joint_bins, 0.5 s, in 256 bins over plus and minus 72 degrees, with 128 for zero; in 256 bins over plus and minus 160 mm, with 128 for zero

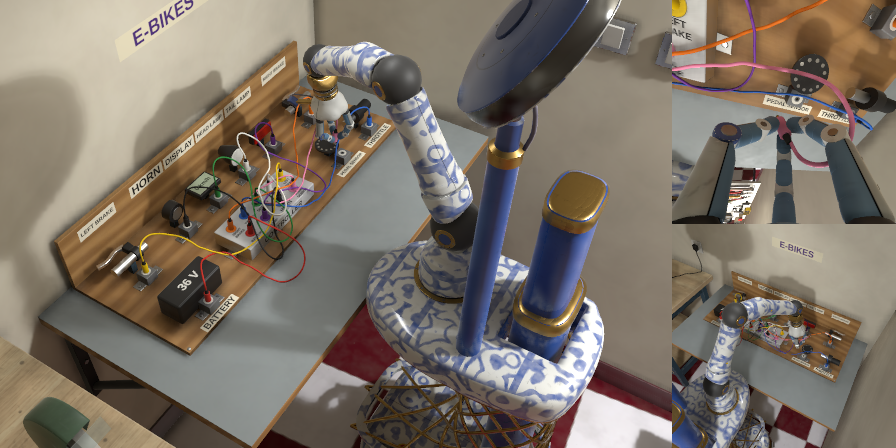R joints 2 25 -22 97 -2 58 79, 491 -198 134, -4 -19 -98, -17 -97 20, 9, tips 0 -15 145, 10 6 145, -10 6 145. Torso joints 505. Base. Camera -342 1078 1387, 38 -58 -72, -84 -54 -1

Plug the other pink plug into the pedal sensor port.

137 140 129 126 132 118 120 0 128 128 128 127 128 127 129 126 127 128 128 128 128
